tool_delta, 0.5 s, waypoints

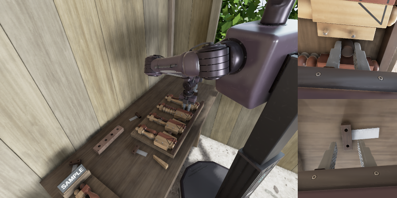R 359 684 1061, 0 100 1, 48 0 88, 38. L 231 697 810, 0 100 0, 83 0 -56, 21. Base. Camera 1546, -4 59 81, 100 6 0

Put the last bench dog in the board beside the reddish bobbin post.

R500501500 L500500501500500500515
